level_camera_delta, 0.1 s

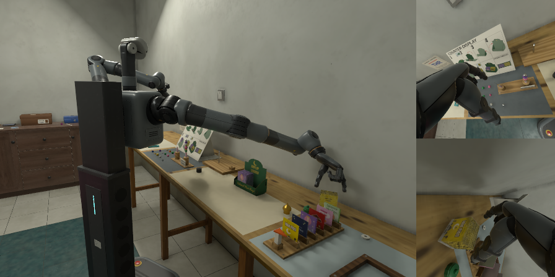R 519 404 958, -22 86 -46, 85 -6 -52, 60, tips 17 -6 124, 28 98 125, 6 44 75, -13 40 67. L -255 181 1574, -12 98 -17, -58 -21 -79, 60, tips 17 6 124, 28 -98 125, 6 -44 74, -13 -40 66. Base. Camera 518, 0 21 98, 100 -2 0

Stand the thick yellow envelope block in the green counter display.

R500503500500500500501t500500500m500500500r500500500 L500500500500500500501i500500500m500500499r500500499
